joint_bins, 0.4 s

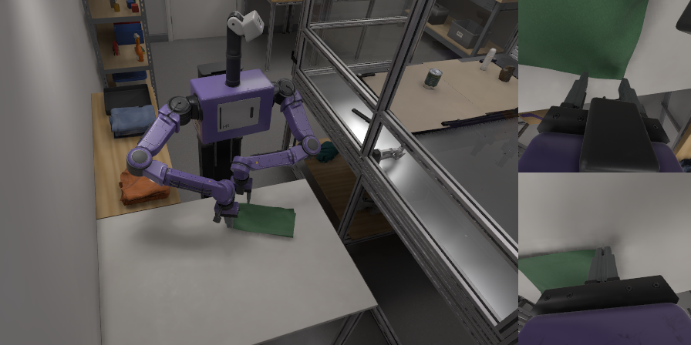R joints 74 52 83 113 49 79 75, 447 -155 36, 9 13 -99, -54 -83 -15, 2. L joints 60 10 94 103 -80 -119 102, 344 -62 53, 1 3 -100, -50 -87 -3, 58. Torso joints 757. Base. Camera 1357 -528 1329, -63 34 -70, 41 91 7

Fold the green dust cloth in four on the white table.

128 128 128 128 128 128 128 14 117 122 123 117 111 138 120 157 128 128 128 128
